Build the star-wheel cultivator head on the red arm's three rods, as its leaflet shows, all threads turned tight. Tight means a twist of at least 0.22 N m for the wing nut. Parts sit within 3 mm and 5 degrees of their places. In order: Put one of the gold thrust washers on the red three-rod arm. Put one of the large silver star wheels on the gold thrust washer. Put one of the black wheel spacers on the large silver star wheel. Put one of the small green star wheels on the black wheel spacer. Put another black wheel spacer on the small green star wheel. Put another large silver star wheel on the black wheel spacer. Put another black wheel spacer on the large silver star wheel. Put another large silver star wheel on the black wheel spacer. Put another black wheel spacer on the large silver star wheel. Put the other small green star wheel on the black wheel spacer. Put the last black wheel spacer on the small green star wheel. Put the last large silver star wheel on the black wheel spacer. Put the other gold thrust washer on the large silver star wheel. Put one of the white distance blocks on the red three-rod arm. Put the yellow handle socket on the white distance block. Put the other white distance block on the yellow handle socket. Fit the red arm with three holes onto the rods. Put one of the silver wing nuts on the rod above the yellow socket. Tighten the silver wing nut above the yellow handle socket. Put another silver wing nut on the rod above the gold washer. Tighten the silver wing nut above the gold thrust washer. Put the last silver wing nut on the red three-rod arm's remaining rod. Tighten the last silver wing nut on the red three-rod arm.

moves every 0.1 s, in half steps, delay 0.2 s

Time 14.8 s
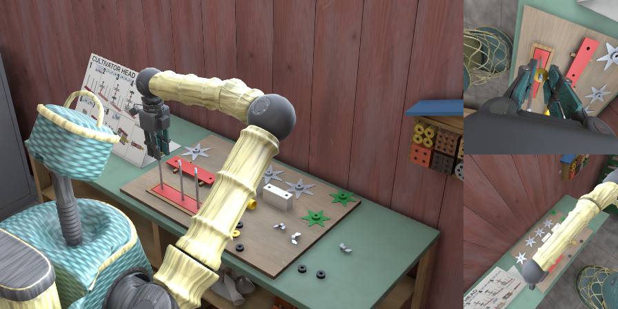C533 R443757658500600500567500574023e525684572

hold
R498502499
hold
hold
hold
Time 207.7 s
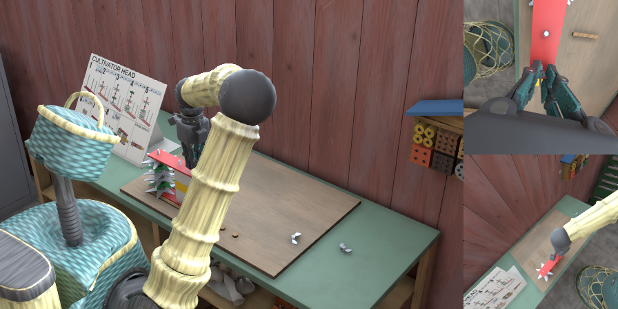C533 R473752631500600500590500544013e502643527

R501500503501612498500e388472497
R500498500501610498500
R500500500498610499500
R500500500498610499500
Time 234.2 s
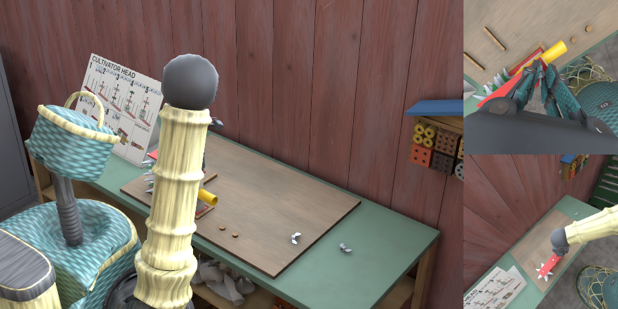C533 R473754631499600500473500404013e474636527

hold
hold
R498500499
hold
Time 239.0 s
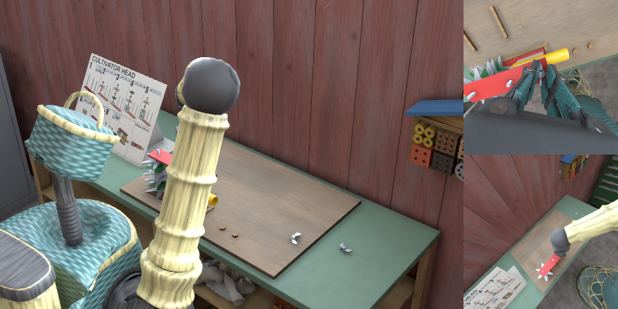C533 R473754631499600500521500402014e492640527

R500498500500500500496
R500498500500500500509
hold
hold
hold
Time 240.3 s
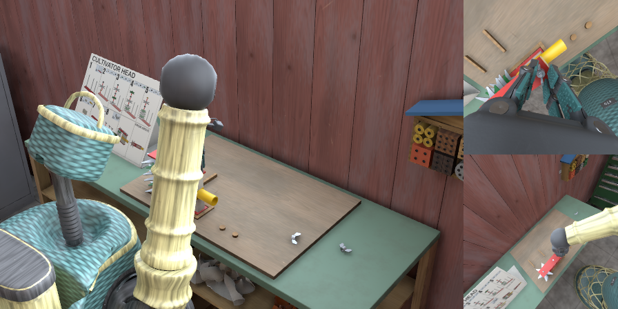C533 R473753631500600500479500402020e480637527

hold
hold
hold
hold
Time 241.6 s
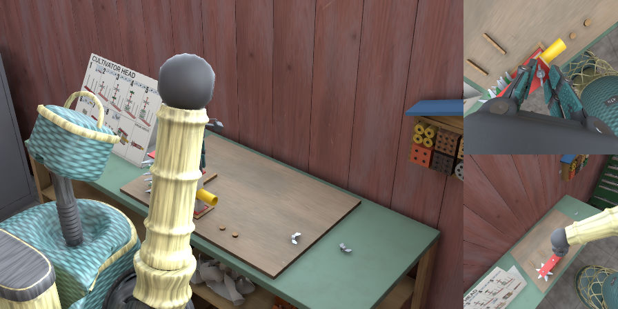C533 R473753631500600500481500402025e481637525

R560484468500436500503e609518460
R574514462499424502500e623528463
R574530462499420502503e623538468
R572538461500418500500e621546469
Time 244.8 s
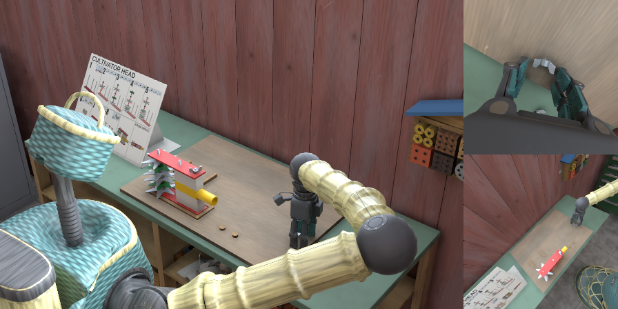C533 R549791591500600500542500591054e575701478

hold
R500500500
R500504500
R500508500
R500508500
R500500500
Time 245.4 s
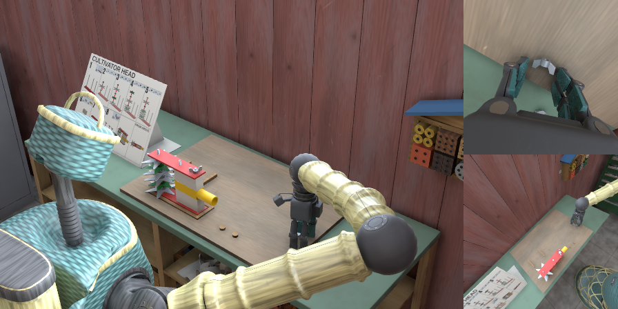C533 R550791591500600500542500591054e575702478

hold
hold
hold
hold
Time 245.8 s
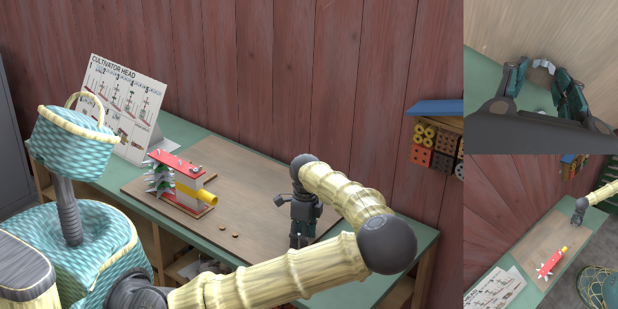C533 R550791591500600500542500591054e575702478

hold
R497500501500500500481
hold
hold
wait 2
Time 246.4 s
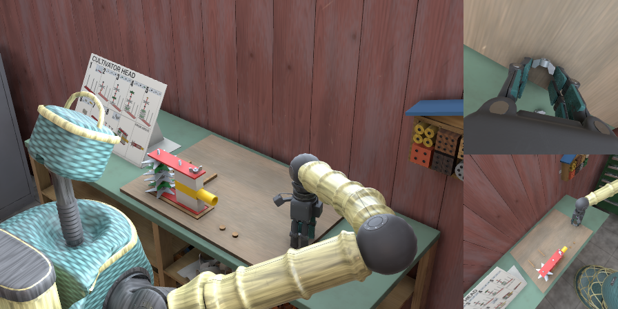C533 R550791591500600500542500591038e575701478

R500502500500500500497
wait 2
R497476505497500496500
R493452512494502490500e483466523
R484452530489506478500e477452565
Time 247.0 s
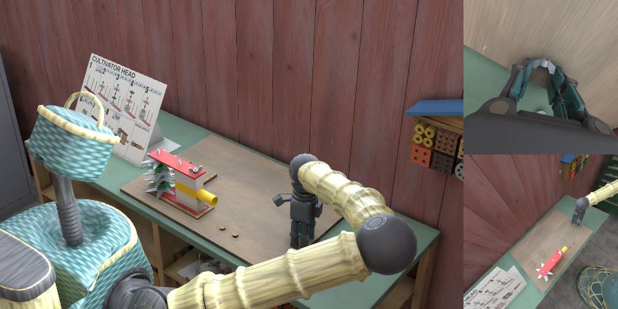C533 R550789591501600500542500591038e575700478

R477470547484510467500e463432609
R475482557479510462500e444420636
R475486557478510461500e431424642
R475494552478510461500e426438644
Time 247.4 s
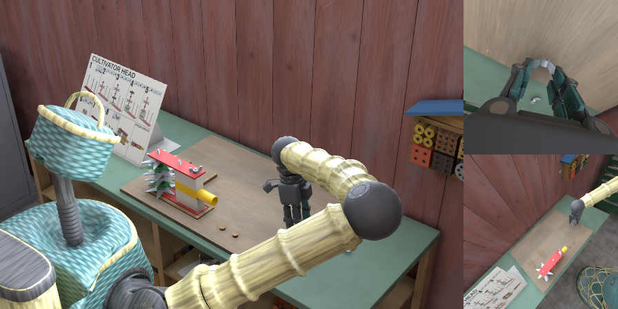C533 R546782600522597488548500588038e566686499

R476500553479510462500e422452644
R475502555477510463500e417466644
R475498555475510462500e410478645
R473498556475510462500e406490643
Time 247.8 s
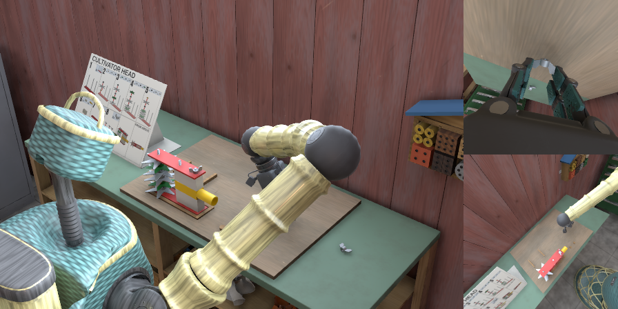C533 R540781612546583469555500584038e549676530

R472500558474510464500e404504639
R473500560470510462500e398518638
R472502562470510459500e394534636
R470506557472510463500e397540622
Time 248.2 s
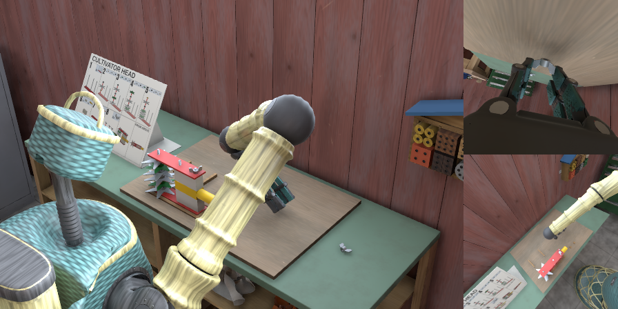C533 R534781625563559450562501579038e528676561

R478516542478506473500e404534596
R486520527486504484500e422524565
R494512511493502492500e458512532
R499504502
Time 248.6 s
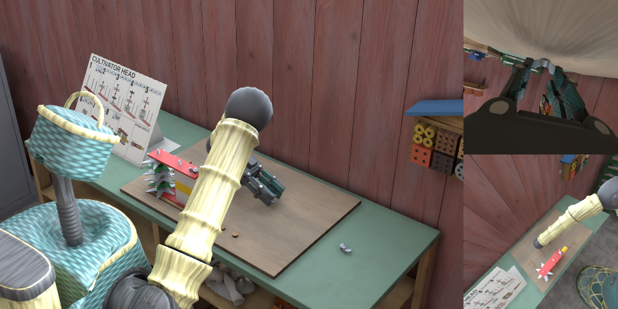C533 R529784634570535438567500575038e508684582

hold
hold
R500500500
R500504500e486496504
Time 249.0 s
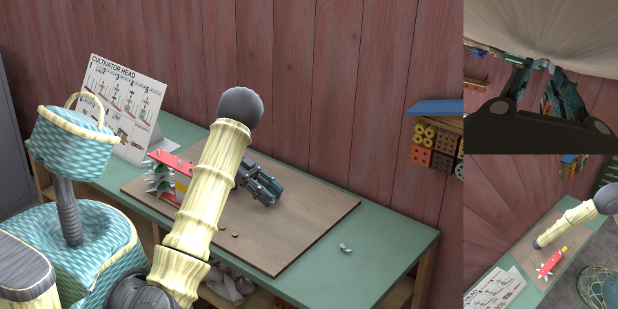C533 R529785635570534437567500575038e506684584

R501508498e476494507
R498508499e474494507
R500506500e478496507
R500504500e489498503
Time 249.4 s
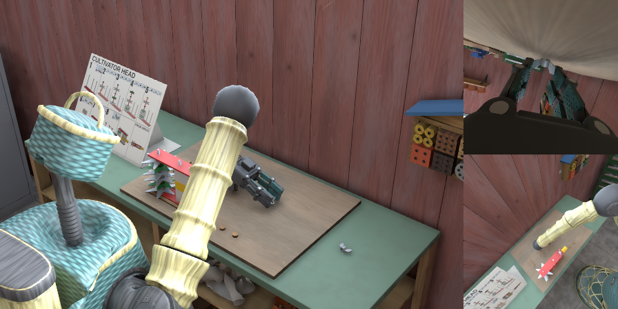C533 R529786634570534437567500575038e502683585

R499502502e497500501
R500504500
R500500500
hold
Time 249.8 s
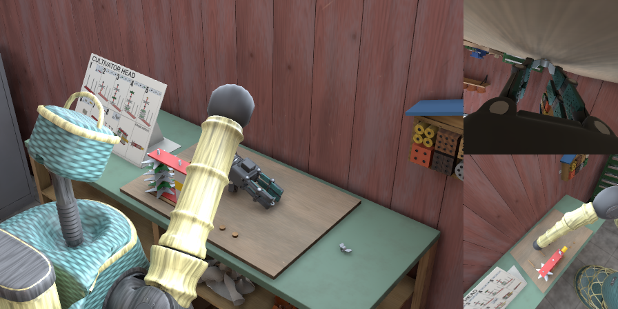C533 R529787634570534437567500575038e501683585

hold
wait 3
R500498500500500500516
hold
hold
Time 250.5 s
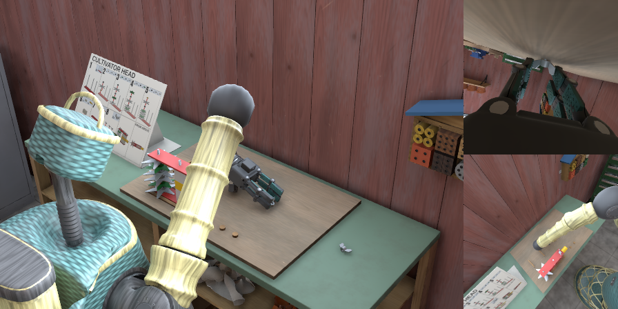C533 R529787635570534438566500575038e501683585

hold
hold
hold
R500476500503492504500
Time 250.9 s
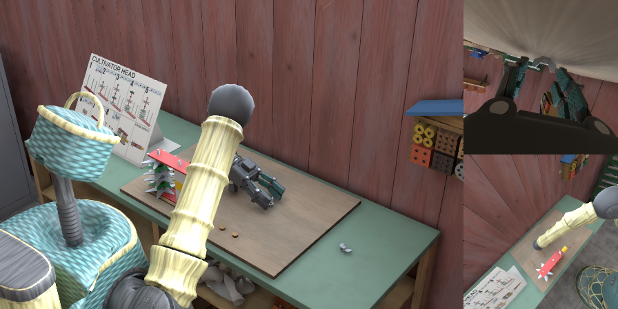C533 R529786635570534438566500575054e501683585

R500456500508482511496
R501460498514464521500e528434426
R502480501518448530495e552434405
R503494504519440537500e572442393
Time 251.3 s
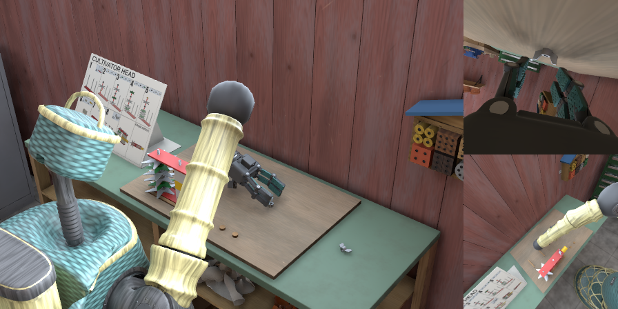C533 R529781635574540446559500581050e503674576

R501498503514436541497
R499500502509436543500e602476380
R497502501503436545496
R499502502499436545500e622518381
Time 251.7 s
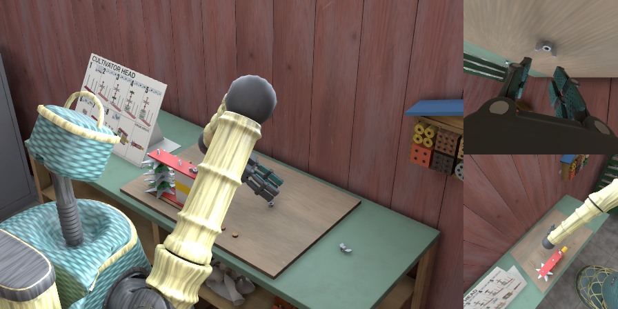C533 R530779635575565487516501599043e521664552

R499502502495436545497
R499502502488436544500
R498502499485436542497e607568414
R498502499479436539500
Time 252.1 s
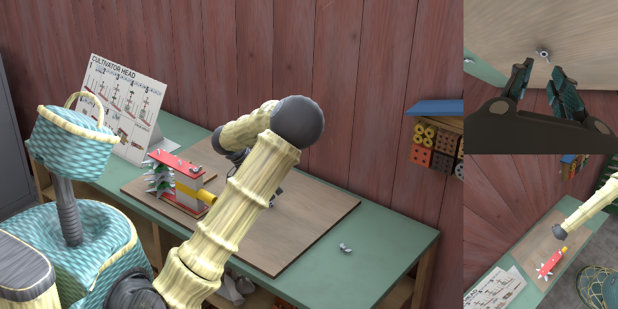C533 R529779636548586516468501595036e545671529

R501502498474436536496e581580462
R498500499470436532500
R499502497470440527500
R498508499475454521500
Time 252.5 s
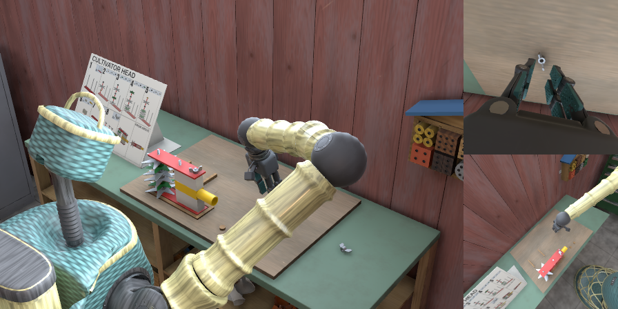C533 R529779635515598515427501569029e562686520

R500514500482468513500e517538523
R500512500490484506500
hold
hold
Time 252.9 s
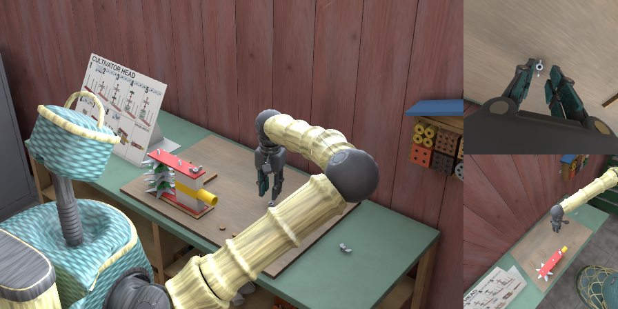C533 R529781635500600501410499543029e566694524

R498498499
hold
hold
R501518498501488498500
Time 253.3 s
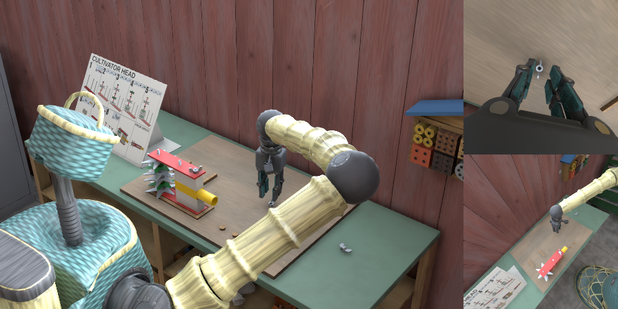C533 R529781635499600500409499542029e566694524

R501538498501478498500
R503544499498484499500
R502534501500492500500
R498518499
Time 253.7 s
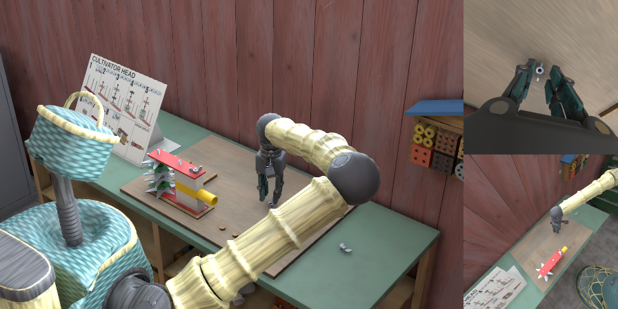C533 R529786634500600500406500533029e567697525

R499506497500500500500
hold
R499500502500500500471
hold
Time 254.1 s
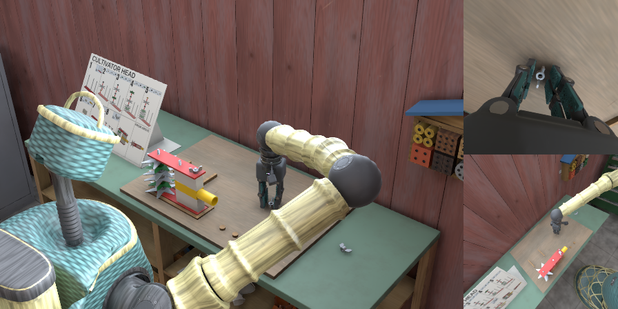C533 R529790634500600500405500532029e568698526

hold
hold
hold
hold
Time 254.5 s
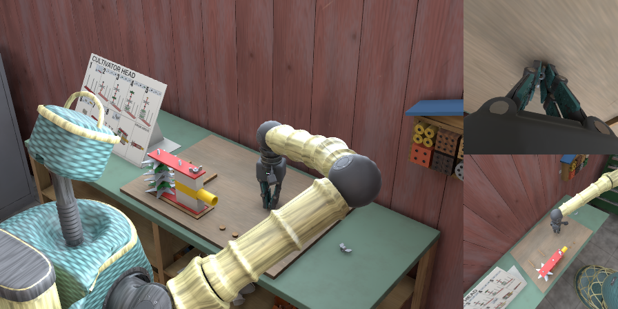C533 R529790634500600500405500531011e568698526

R489474503e496494500
R474446507e487480502
R442432515e473466517
R415430523e460458533
R402432527e453456543
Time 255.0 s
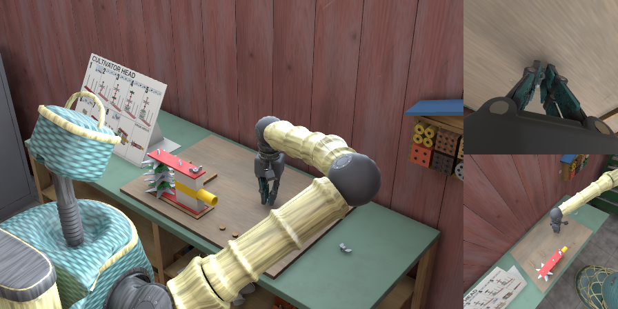C533 R525783635500600500405500532011e565694527

R401434529e452458545
R400436526e449460545
R399438528e447462544
R399436528e443462544
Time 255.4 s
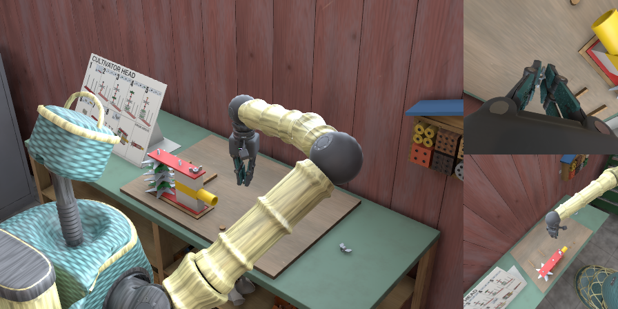C533 R504768641500600500405500532011e554684536

R399436528e440464545
R399440528e437466546
R396446529e433468546
R391458531e430474551
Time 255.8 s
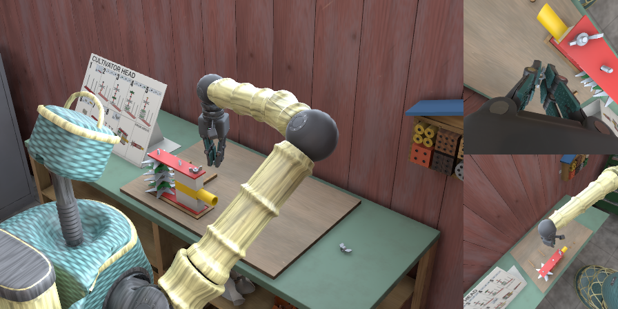C533 R482754647500600500405500532011e540676546

R387474531e428480555
R389490530500500500500e427486556
R397502527e433494553
R423514521
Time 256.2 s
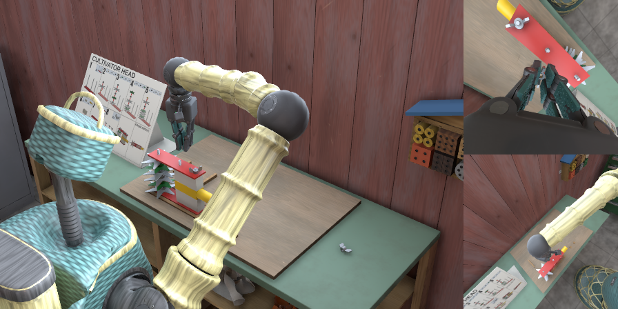C533 R458746654500600500405500532011e524671558

R452524513
R478516507
hold
hold
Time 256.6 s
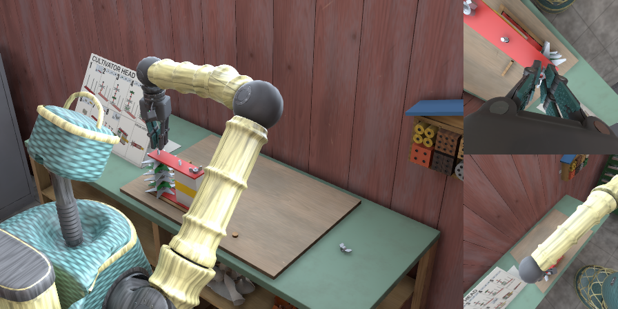C533 R443749658500600500405500532011e516671565

R501500498
hold
hold
hold
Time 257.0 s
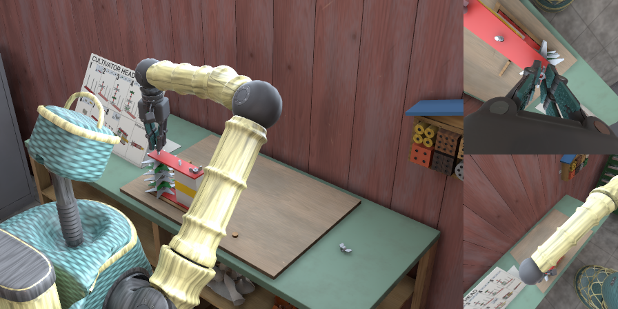C533 R443750658500600500405500532011e516671565

R500502500
R499506502
R499508502
R499508502
R500508500
R500510500
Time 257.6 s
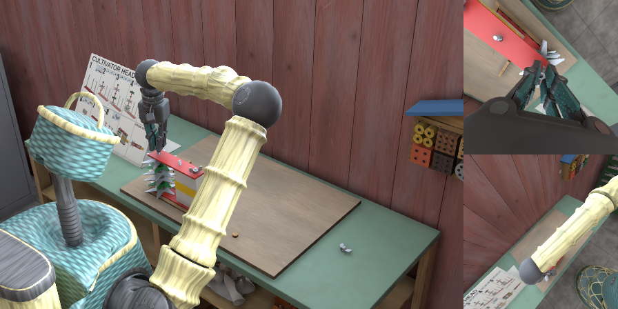C533 R443751658500600500405500532011e516672566

R500510500
R500510500
R500510500
R500510500
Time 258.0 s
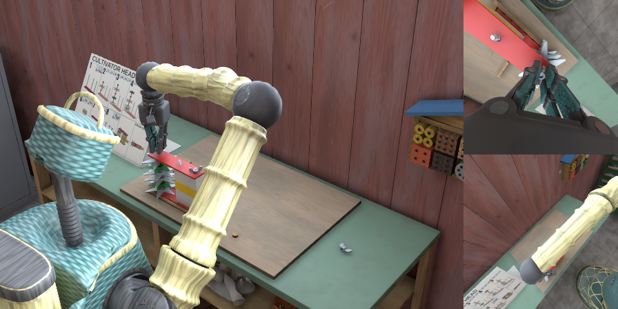C533 R443753658500600500405500532011e517672566

R500506500
R500500500
hold
hold
hold
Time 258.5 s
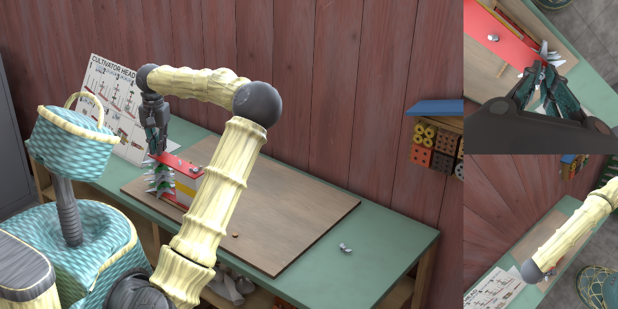C533 R443754658500600500405500532011e517672566

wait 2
R500494500500546500510
R500488500500594500500
R498488499501610498500
R498494499499610497500e436448475
R500500500498612499500
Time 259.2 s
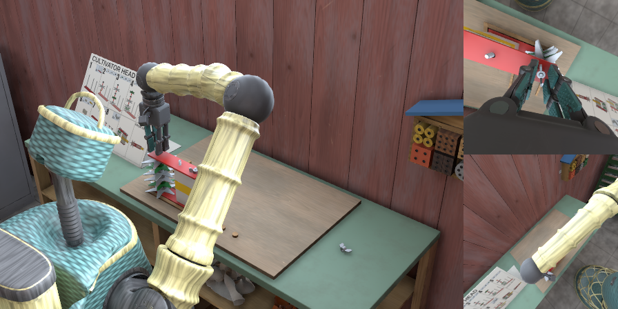C533 R443752658500600500436500577021e508664562

R502500501500612500490
R500498500501610498491
R500498500501610498500
R500498500500612500500
